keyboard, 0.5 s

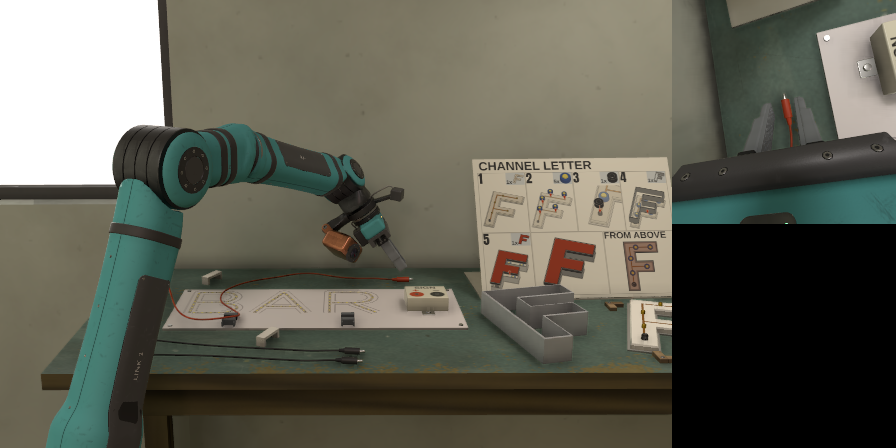R 135 493 1636, 57 82 0, 1 0 -100, 26. Camera 533, 0 24 97, 100 0 0

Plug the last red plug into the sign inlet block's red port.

> f23 w1
